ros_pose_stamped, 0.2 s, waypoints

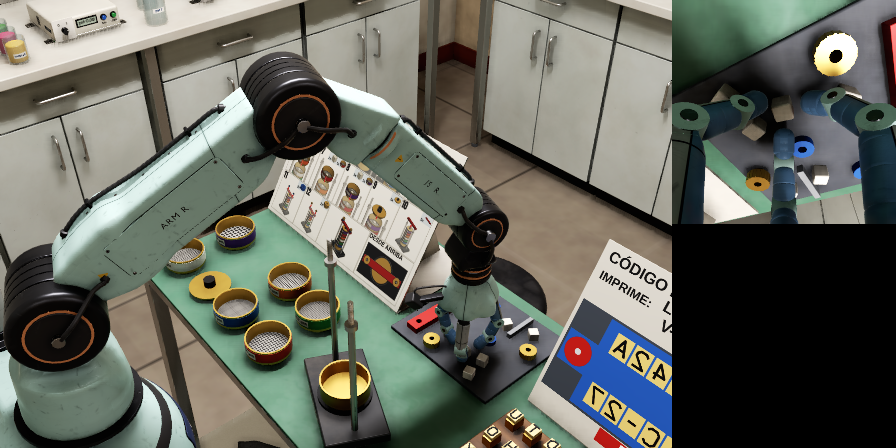R 539 -181 32, 0 -1 -100, 82 57 0, 30, tips 0 -23 146, 20 12 146, -19 11 146. Base. Camera -131 -763 922, 47 65 -59, 79 -61 -4
pose: {position: {x: 0.5389, y: -0.1813, z: 0.0319}, orientation: {x: 0.466, y: 0.885, z: -0.002, w: 0.003}}
gripper: {position: 0.0295}
thumb: {thumb_x: 0.0000, thumb_y: -0.0228, thumb_z: 0.1462}
index: {index_x: 0.0199, index_y: 0.0116, index_z: 0.1462}
middle: {middle_x: -0.0194, middle_y: 0.0112, middle_z: 0.1462}
base: {forward: 0.0000, left: 0.0000, turn_left: 0.000}

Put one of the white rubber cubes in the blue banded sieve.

pose: {position: {x: 0.5388, y: -0.1814, z: 0.0321}, orientation: {x: 0.466, y: 0.885, z: -0.002, w: 0.003}}
gripper: {position: 0.0279}
thumb: {thumb_x: 0.0000, thumb_y: -0.0209, thumb_z: 0.1463}
index: {index_x: 0.0186, index_y: 0.0106, index_z: 0.1462}
middle: {middle_x: -0.0176, middle_y: 0.0103, middle_z: 0.1462}
base: {forward: -0.0001, left: 0.0001, turn_left: 0.000}
